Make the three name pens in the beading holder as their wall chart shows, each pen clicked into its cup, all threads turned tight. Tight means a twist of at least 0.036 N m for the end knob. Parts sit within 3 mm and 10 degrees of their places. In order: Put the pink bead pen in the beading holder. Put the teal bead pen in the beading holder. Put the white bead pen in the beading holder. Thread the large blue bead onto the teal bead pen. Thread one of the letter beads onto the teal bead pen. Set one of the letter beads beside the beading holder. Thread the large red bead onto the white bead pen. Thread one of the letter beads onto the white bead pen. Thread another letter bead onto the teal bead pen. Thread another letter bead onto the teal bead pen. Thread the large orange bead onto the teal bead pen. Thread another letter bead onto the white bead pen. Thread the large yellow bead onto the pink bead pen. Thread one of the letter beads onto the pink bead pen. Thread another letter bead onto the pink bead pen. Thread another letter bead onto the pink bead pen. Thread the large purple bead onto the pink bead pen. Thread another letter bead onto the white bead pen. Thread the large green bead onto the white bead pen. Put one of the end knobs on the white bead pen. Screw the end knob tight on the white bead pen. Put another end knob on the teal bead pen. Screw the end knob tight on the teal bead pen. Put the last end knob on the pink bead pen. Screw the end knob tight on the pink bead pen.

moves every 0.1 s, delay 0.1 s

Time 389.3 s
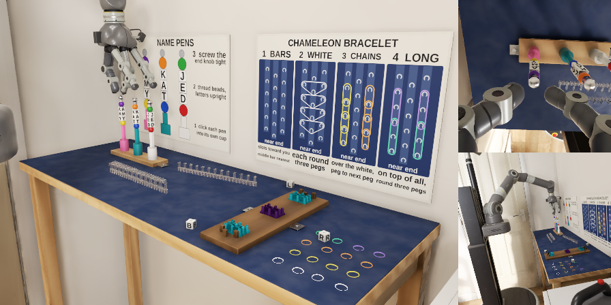C515 R420533555500600500580500439021t500477676i530623658m500521678r470624658e380434470

R495499495500445500500i500501499
R497499497500445500500
R499500499500446500500
R500500500500447500500
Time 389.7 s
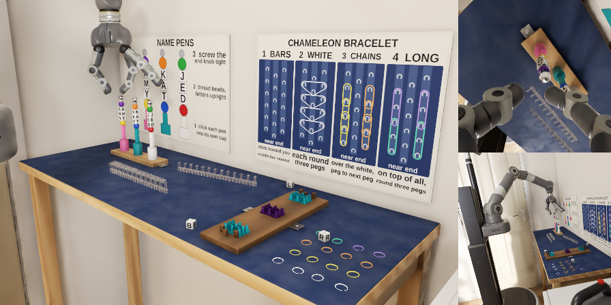C515 R418533553501600500598499521022t500477676i530624657m500521678r470625657e386429466

R500500500500447500500
R500500500500447500500e512498498
R500499500499448500500
R499499500499448500500
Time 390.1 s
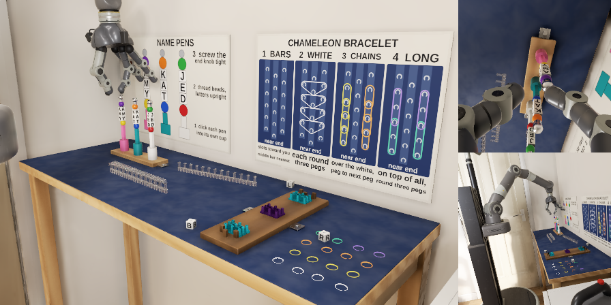C515 R418533553501600501551499586022t500477676i530625657m500521678r470625657e393427464

R501500501500448501500
R504500503500449501500
R506500506500450500500
R506500507500450500500
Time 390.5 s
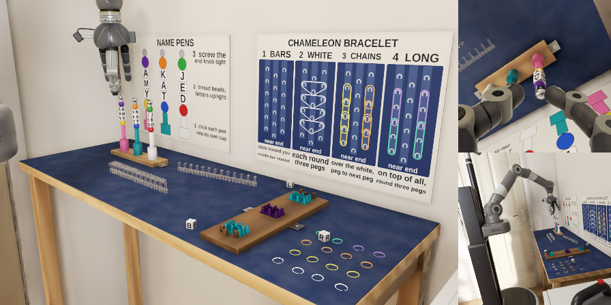C515 R419533554500600500473500596022t500477676i530625657m500521678r470625657e399427464

R506500506500450500500
R504500503500449500500
R501500501500448500500
R500504500500456500500
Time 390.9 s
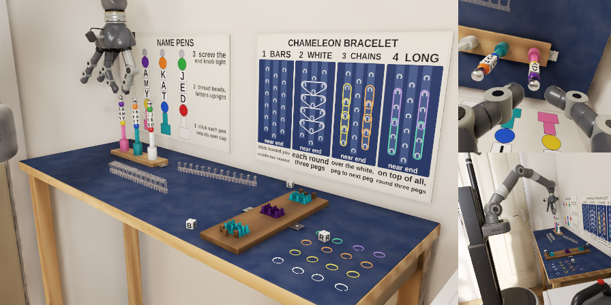C515 R421533556500600500413500549022t500477676i530625657m500521678r470625657e406429464

R500510500500466500500
R500513500500479500500
R500513500
R500509499
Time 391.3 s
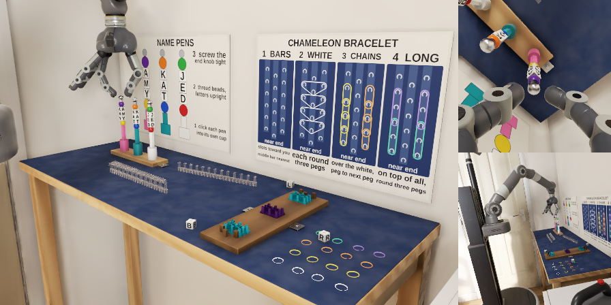C515 R421536556500600500400500497022t500477676i530625657m500521678r470625657e410431465

hold
hold
hold
hold
